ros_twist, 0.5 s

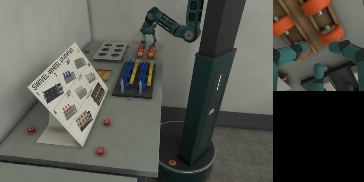R 369 56 90, 0 1 -100, -96 29 0, 39, tips 0 -27 153, 24 14 153, -24 14 152. Base. Camera -655 1026 632, 64 -54 -55, -65 -76 1

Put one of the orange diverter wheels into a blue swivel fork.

twist: {linear: {x: 0.000, y: -0.003, z: -0.003}, angular: {x: 0.01, y: 0.00, z: 0.00}}
gripper: {position: 0.038}
thumb: {thumb_x: 0.000, thumb_y: 0.004, thumb_z: 0.001}
index: {index_x: 0.004, index_y: 0.002, index_z: -0.001}
middle: {middle_x: 0.003, middle_y: -0.001, middle_z: 0.001}
cmd_vel: {linear: {x: 0.000, y: 0.000}, angular: {z: 0.000}}
